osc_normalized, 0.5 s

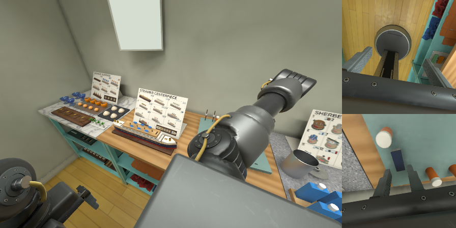R -166 -865 86, 2 -16 -99, 99 15 0, 34. L 316 -20 269, 0 0 -100, 0 -100 0, 110. Base. Head -63 35. Camera 90 -78 632, 37 -73 -58, -89 -45 0

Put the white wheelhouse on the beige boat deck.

[0.002, 0.011, -0.209, -0.012, -0.007, 0.003, 0.38, 0.000, 0.000, 0.000, 0.000, 0.000, 0.000, -1.00, 0.000, 0.000, 0.000, 0.000, 0.000]
